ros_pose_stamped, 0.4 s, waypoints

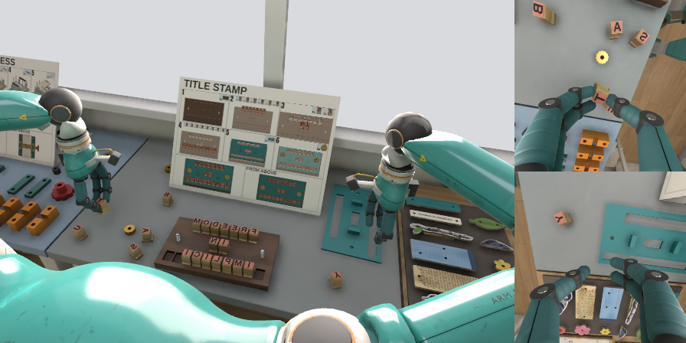R 467 -321 904, 0 -1 -100, 99 15 0, 28, tips 0 -23 145, 12 22 147, -12 22 147. L 396 295 893, -4 -5 -100, -98 -19 5, 13, tips 0 16 145, 12 -15 146, -12 -13 146. Base. Camera -77 -196 1451, 76 19 -63, 25 -97 1
right_pose: {position: {x: 0.4666, y: -0.3210, z: 0.9040}, orientation: {x: 0.652, y: 0.758, z: -0.002, w: 0.001}}
right_gripper: {position: 0.0283}
right_thumb: {thumb_x: 0.0000, thumb_y: -0.0233, thumb_z: 0.1453}
right_index: {index_x: 0.0115, index_y: 0.0220, index_z: 0.1465}
right_middle: {middle_x: -0.0115, middle_y: 0.0222, middle_z: 0.1470}
left_pose: {position: {x: 0.3964, y: 0.2952, z: 0.8933}, orientation: {x: 0.771, y: -0.636, z: 0.003, w: 0.032}}
left_gripper: {position: 0.0130}
left_thumb: {thumb_x: 0.0000, thumb_y: 0.0159, thumb_z: 0.1452}
left_index: {index_x: 0.0115, index_y: -0.0150, index_z: 0.1464}
left_middle: {middle_x: -0.0115, middle_y: -0.0135, middle_z: 0.1461}
base: {forward: 0.0000, left: 0.0000, turn_left: 0.000}

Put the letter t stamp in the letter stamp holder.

right_pose: {position: {x: 0.4668, y: -0.3211, z: 0.9039}, orientation: {x: 0.652, y: 0.758, z: -0.002, w: 0.001}}
right_thumb: {thumb_x: 0.0000, thumb_y: -0.0234, thumb_z: 0.1452}
right_index: {index_x: 0.0115, index_y: 0.0221, index_z: 0.1465}
right_middle: {middle_x: -0.0115, middle_y: 0.0223, middle_z: 0.1470}
left_pose: {position: {x: 0.3687, y: 0.1864, z: 0.9040}, orientation: {x: 0.794, y: -0.602, z: 0.004, w: 0.088}}
left_gripper: {position: 0.0095}
left_thumb: {thumb_x: 0.0000, thumb_y: 0.0138, thumb_z: 0.1452}
left_index: {index_x: 0.0115, index_y: -0.0120, index_z: 0.1454}
left_middle: {middle_x: -0.0115, middle_y: -0.0137, middle_z: 0.1462}
base: {forward: -0.0001, left: 0.0002, turn_left: 0.000}
